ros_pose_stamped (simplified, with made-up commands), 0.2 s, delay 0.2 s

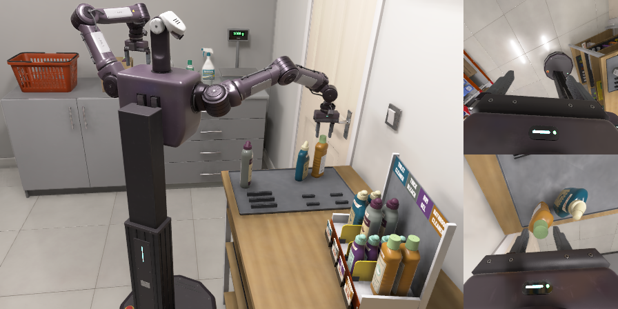R 534 -593 230, 0 0 -100, -39 92 0, 50. L 414 357 480, 0 0 -100, 0 -100 0, 110. Base. Camera -1192 -774 959, 83 31 -45, 37 -93 3
right_pose: {position: {x: 0.5341, y: -0.5928, z: 0.2296}, orientation: {x: 0.198, y: -0.980, z: 0.002, w: 0.000}}
right_gripper: {position: 0.0503}
left_pose: {position: {x: 0.4136, y: 0.3569, z: 0.4797}, orientation: {x: 1.000, y: 0.000, z: -0.001, w: 0.000}}
left_gripper: {position: 0.1100}
base: {forward: 0.0000, left: 0.0000, turn_left: 0.000}

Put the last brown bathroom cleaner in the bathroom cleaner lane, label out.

right_pose: {position: {x: 0.5349, y: -0.5928, z: 0.2049}, orientation: {x: 0.198, y: -0.980, z: 0.003, w: -0.001}}
left_pose: {position: {x: 0.4140, y: 0.3569, z: 0.4795}, orientation: {x: 1.000, y: 0.000, z: -0.001, w: 0.000}}
base: {forward: -0.0001, left: 0.0000, turn_left: 0.000}
